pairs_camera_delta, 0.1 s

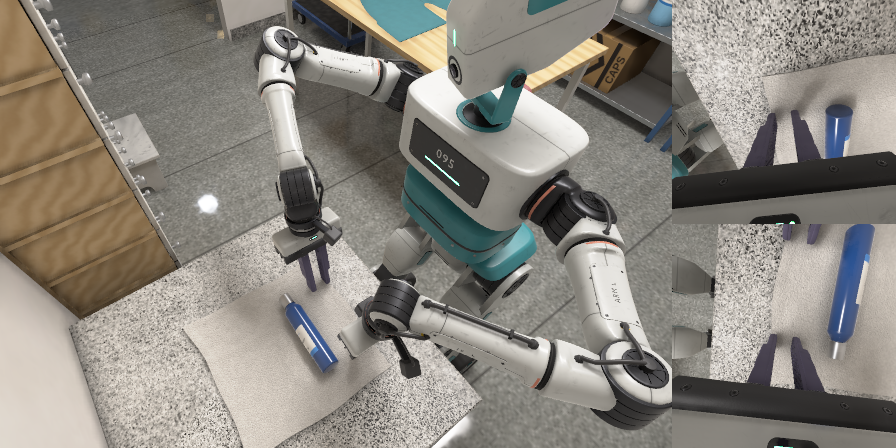R -38 123 902, 12 73 68, -83 45 -34, 23. L 54 232 820, -11 45 89, -83 45 -33, 23. Base. Camera 817, 0 -60 -80

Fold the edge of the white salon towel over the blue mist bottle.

R: position x=+0 y=+5 z=+6 rotation rx=-0.1 ry=+0.0 rz=+0.0 | L: position x=+0 y=+5 z=+6 rotation rx=+0.0 ry=-0.1 rz=+0.1 | base forward=+0 left=+0 turn_left=+0.0
